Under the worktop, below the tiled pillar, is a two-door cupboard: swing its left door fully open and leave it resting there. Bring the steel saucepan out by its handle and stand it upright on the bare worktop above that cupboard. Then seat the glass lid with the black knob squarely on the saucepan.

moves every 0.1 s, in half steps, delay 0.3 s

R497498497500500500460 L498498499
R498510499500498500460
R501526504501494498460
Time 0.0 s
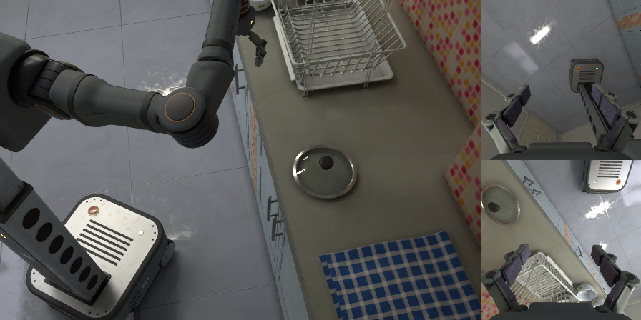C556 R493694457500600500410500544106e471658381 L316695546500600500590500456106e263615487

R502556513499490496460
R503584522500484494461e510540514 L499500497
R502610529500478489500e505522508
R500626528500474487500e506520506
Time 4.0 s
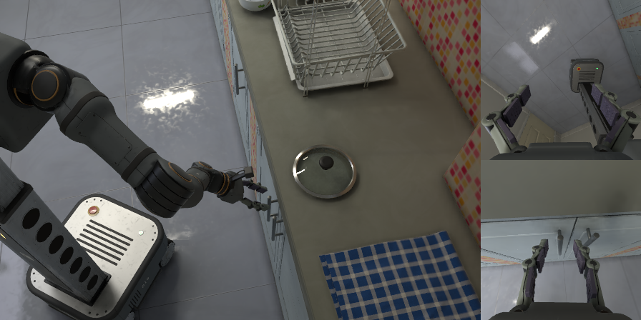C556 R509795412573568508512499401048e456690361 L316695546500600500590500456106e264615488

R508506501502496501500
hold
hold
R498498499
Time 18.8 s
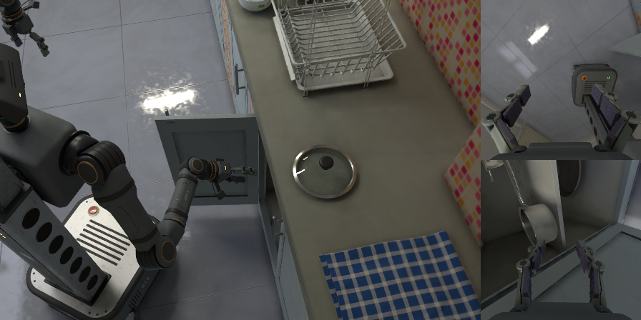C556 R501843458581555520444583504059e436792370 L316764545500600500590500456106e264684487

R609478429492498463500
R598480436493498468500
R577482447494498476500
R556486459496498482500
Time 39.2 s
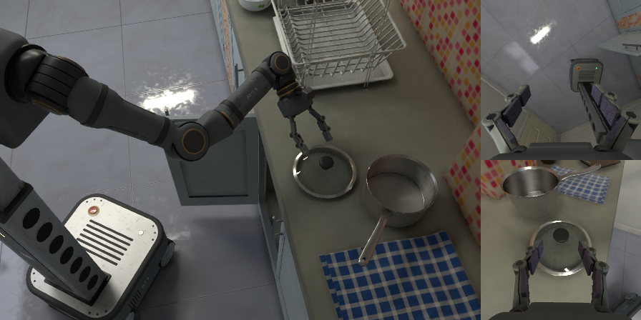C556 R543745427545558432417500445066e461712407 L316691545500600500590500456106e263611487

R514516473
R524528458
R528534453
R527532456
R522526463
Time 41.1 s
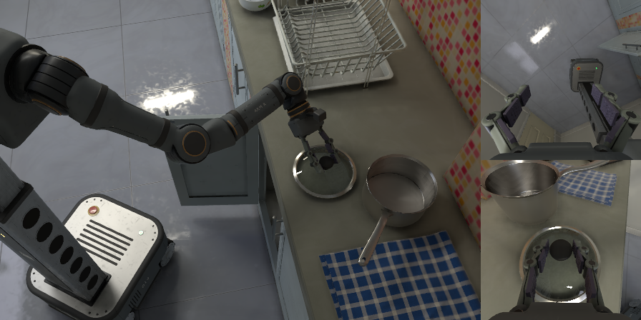C556 R550753416545557432417500445039e462711404 L316691545500600500590500456106e263611487

R498488499500500500490
R498472499
R499442504500496500500
R497412509500494500500
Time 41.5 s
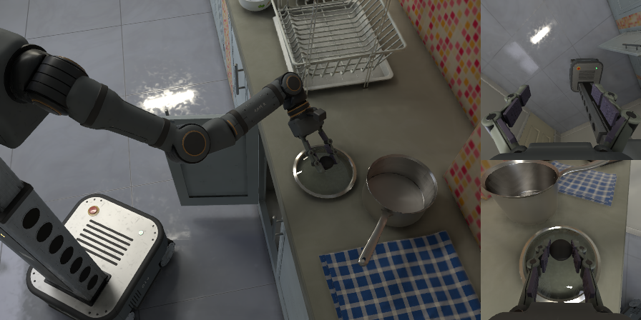C556 R550753416545557432417500445038e462711404 L316691545500600500590500456106e263611487

R503386516501490498500
R512370519500486500500
R537376509500480500500
R568394489500476500500
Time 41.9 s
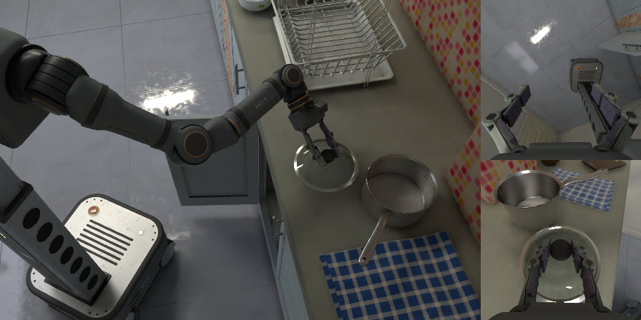C556 R550742418547558433418500442038e464707400 L316691545500600500590500456106e263611487

R595424462499472497500
R612450443499470497500
R616470432501466498500
R615482423501466498500
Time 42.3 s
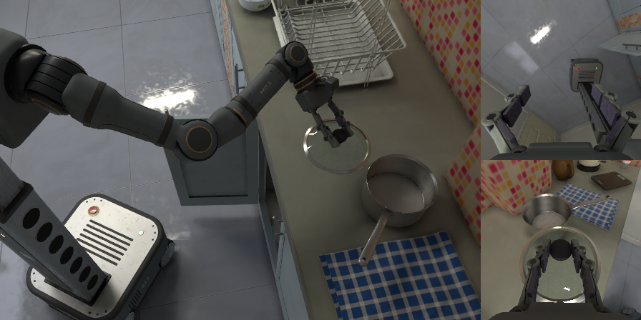C556 R560724417555558440426500433038e469697396 L316691546500600500590500456106e263611487

R608486420501464498500
R598490419501466498500
R582492428499468497500
R561494439501474498500
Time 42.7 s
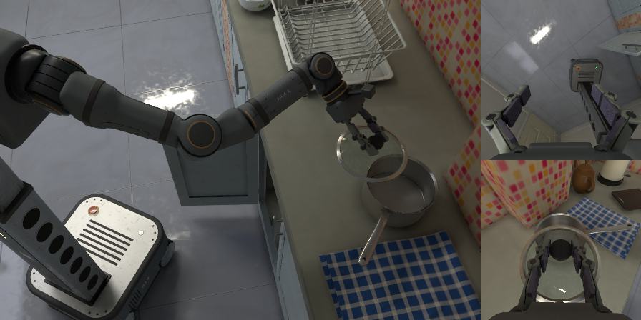C556 R579721406565558451440500420038e472690393 L316691545500600500590500456106e263611487

R537496456499482497500
R520496473501488498500
R507496486
hold
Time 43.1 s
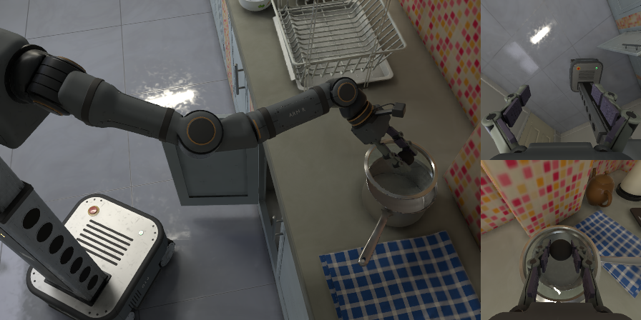C556 R591721396572558461452500412038e473686392 L316691545500600500590500456106e263611487

hold
hold
hold
hold
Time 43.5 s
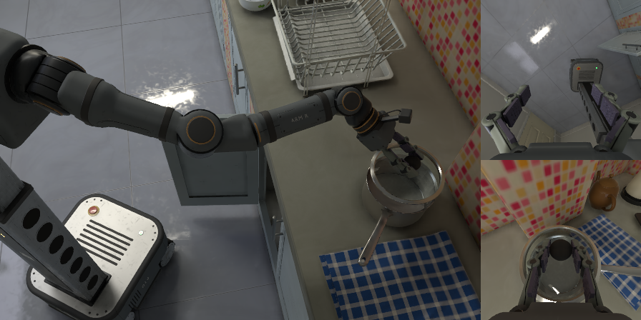C556 R593721393573558464455500410038e473685392 L316691545500600500590500456106e263611488

hold
R494494500
hold
hold
R494496498
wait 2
R496508499
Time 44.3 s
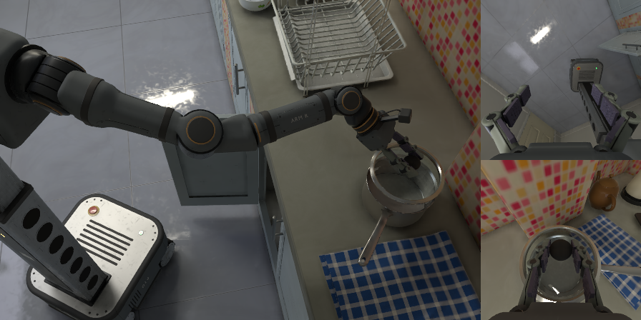C556 R593721393573558464456500410038e473685391 L316691545500600500590500456106e263611487

R496520499
R496532499
R496532499
R497528497
R494524498
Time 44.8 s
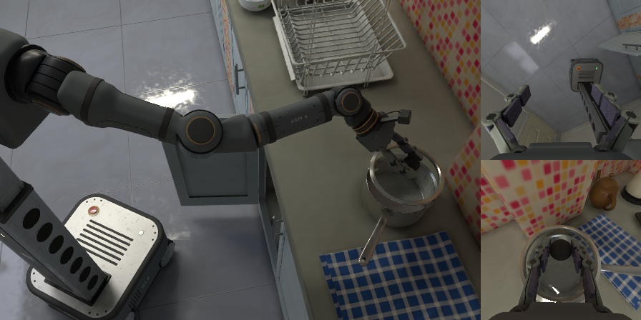C556 R593723393573558464456500410038e472686392 L316691545500600500590500456106e263611487

R496520499
R494518498
R496516499
R496512501
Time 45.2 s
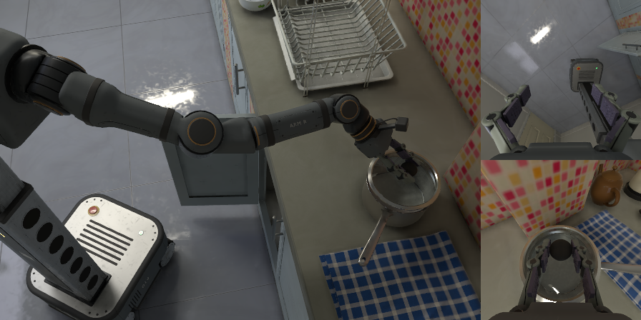C556 R593728393573558464456500410038e472688394 L316691545500600500590500456106e263611488

R496508499
R496506499
hold
hold
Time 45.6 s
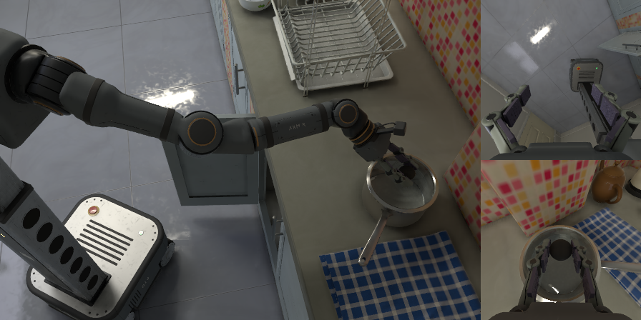C556 R593732393573558464456500410038e472690395 L316691545500600500590500456106e263611487

hold
R496496499500500500500
hold
hold
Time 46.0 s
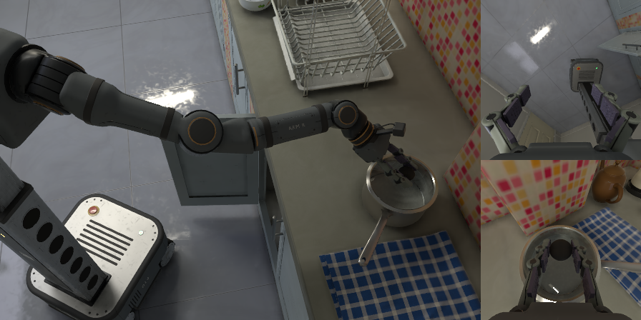C556 R593732393573557464456500410038e472690396 L316691546500600500590500456106e263611487

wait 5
R496496499500500500528
hold
hold
hold
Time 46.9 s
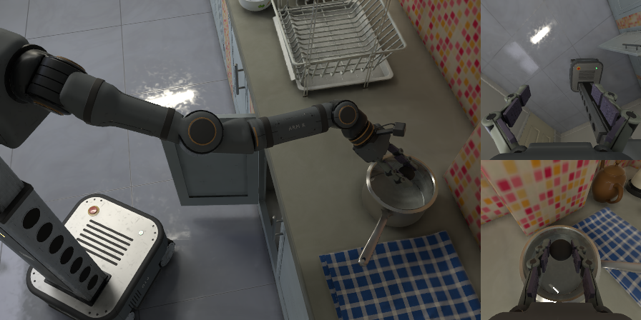C556 R593732393573557464456500410038e472690396 L316691546500600500590500456106e263611487

hold
hold
hold
R498488499
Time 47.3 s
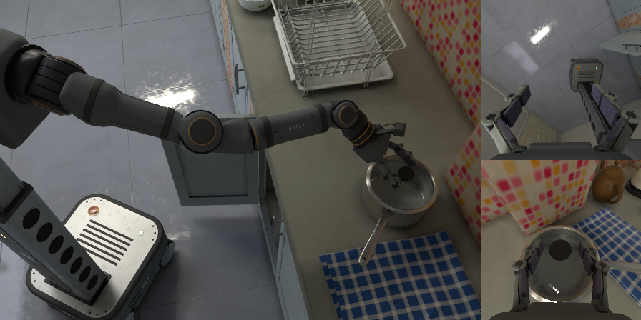C556 R593732393573558464456500410066e472690396 L316691545500600500590500456106e263611487

R499476496501502498500
R502452494499502496500
R505430493499502496500
R506414494499502496500
R507408492499502496500
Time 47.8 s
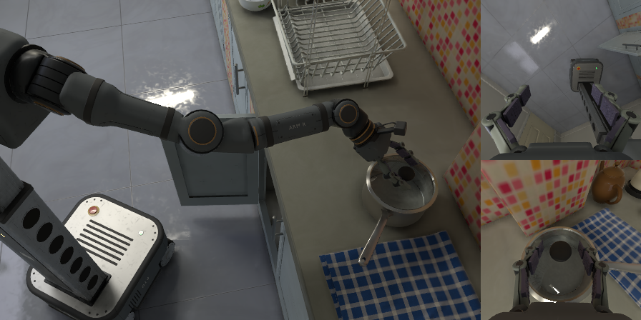C556 R593731393573557463455500410066e472690396 L316691545500600500590500456106e263611487

R505418493499502496500
R502436494
R501456498499500496500
R499472497
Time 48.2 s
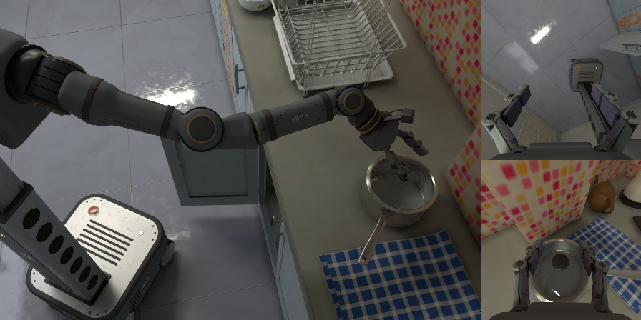C556 R595716392574555462454501411066e473684394 L316691545500600500590500456106e263611487

hold
R496492499
hold
hold
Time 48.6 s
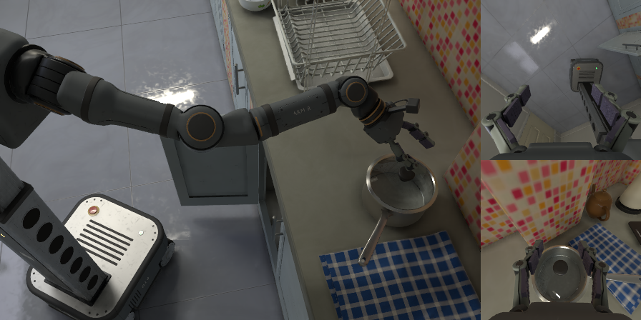C556 R595710392575554462454501411066e474682393 L316691545500600500590500456106e263611487

hold
hold
hold
hold
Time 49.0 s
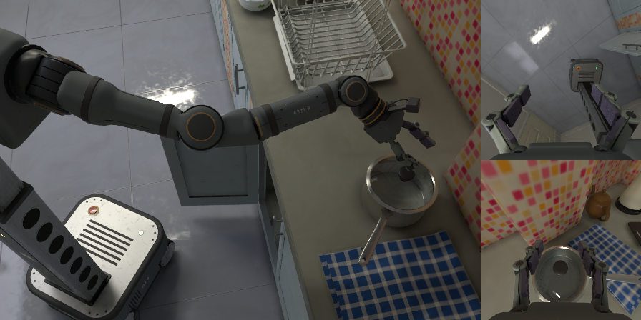C556 R595710392575554462454501411066e474682393 L316691545500600500590500456106e263611488

hold
hold
hold
hold
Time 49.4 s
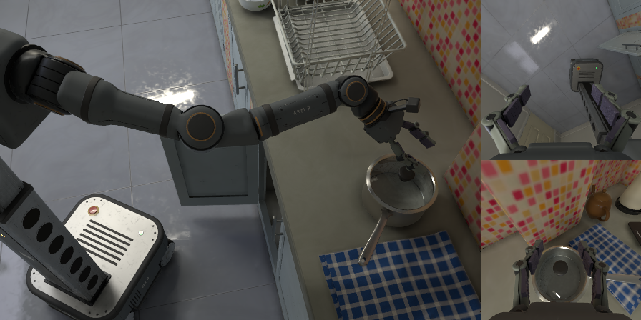C556 R595710392575554462454501411066e474682393 L316691545500600500590500456106e263611488

hold
hold
hold
hold
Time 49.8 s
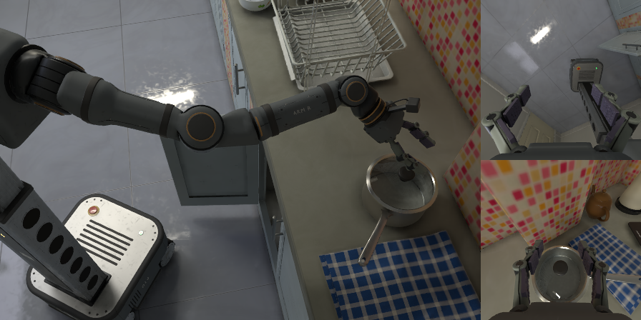C556 R595710392575554462454501411066e474682393 L316691545500600500590500456106e263611488

done
